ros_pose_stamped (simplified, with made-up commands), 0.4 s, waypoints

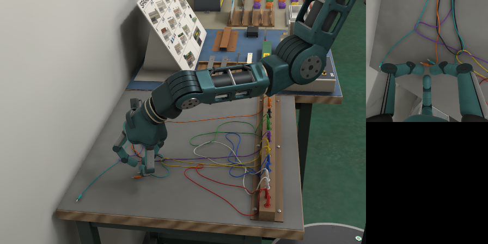R 555 190 31, 22 0 -98, -98 0 -22, 13, tips 0 -15 137, 13 7 136, -13 7 137. Base. Camera 289 978 677, 16 -83 -54, -99 -16 -6
pose: {position: {x: 0.5547, y: 0.1901, z: 0.0312}, orientation: {x: -0.702, y: 0.703, z: -0.078, w: 0.079}}
gripper: {position: 0.0131}
thumb: {thumb_x: 0.0000, thumb_y: -0.0149, thumb_z: 0.1368}
index: {index_x: 0.0127, index_y: 0.0073, index_z: 0.1363}
middle: {middle_x: -0.0130, middle_y: 0.0075, middle_z: 0.1368}
base: {forward: 0.0000, left: 0.0000, turn_left: 0.000}

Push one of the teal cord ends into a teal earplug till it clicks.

pose: {position: {x: 0.5573, y: 0.1782, z: 0.0033}, orientation: {x: -0.708, y: 0.700, z: -0.060, w: 0.062}}
gripper: {position: 0.0139}
index: {index_x: 0.0124, index_y: 0.0077, index_z: 0.1367}
middle: {middle_x: -0.0129, middle_y: 0.0080, middle_z: 0.1369}
base: {forward: -0.0001, left: 0.0000, turn_left: 0.000}
